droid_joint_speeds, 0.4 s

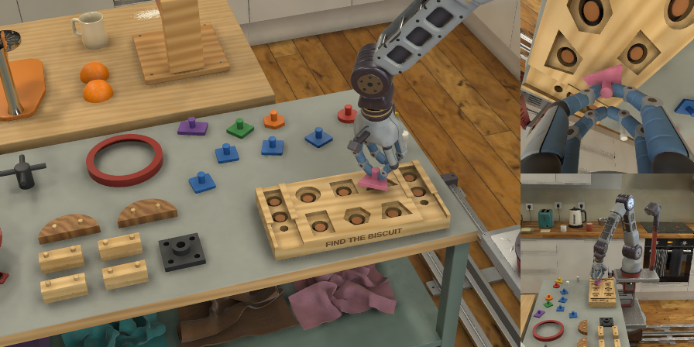R joints 44 13 130 -16 40 22, 540 -295 84, -14 -10 -98, 60 -80 0, 9, tips 18 -13 146, 18 12 147, -18 5 144, -18 -6 144. Torso joints 383. Base. Camera 1068 931 1126, -17 -76 -62, -97 26 -5

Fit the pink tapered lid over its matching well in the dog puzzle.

[-0.17, -0.17, 0.24, -0.07, -0.18, -0.45, 1.00, 0.000, 0.000, 0.000, 0.000, 0.000, 0.000, 0.000, 0.000, 0.000, 0.000, 0.000, 0.000, 0.000, 0.000, 0.000, 0.000]
